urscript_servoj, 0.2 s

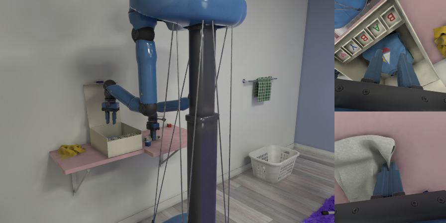R joints -31 3 78 0 -81 -59, 403 -31 15, 0 0 -100, -100 0 0, 3. L joints 15 -9 123 2 -109 -59, 388 287 196, 8 0 -100, 71 70 6, 30. Torso joints 824. Base. Camera -953 864 556, 78 -59 -21, -60 -80 -1
servoj([-0.5361, 0.0521, 1.3608, -0.0081, -1.4060, -1.0328]) # right
rq_move(248) # right
servoj([0.2541, -0.1517, 2.1479, 0.0264, -1.9067, -1.0374]) # left
rq_move(174) # left
set_torso([0.824])
set_base([0.000, 0.000, 0.0000])

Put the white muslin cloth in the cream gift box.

servoj([-0.5369, 0.0465, 1.3818, -0.0118, -1.4143, -1.0315]) # right
rq_move(246) # right
